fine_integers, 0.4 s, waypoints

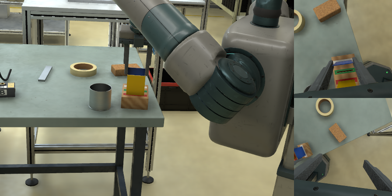R 549 -470 260, 0 0 -100, 0 -100 0, 128. L 493 -229 103, 11 -23 -97, -90 -44 0, 59. Camera -125 1067 634, 37 -84 -40, -90 -43 8
54943,-46994,26047,-31397,1,30,12800,49302,-22940,10263,25279,-15840,3320,5936

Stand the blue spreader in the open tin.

54950,-47004,26051,-31406,3,16,12800,49273,-22969,10854,25448,-15724,3321,4893
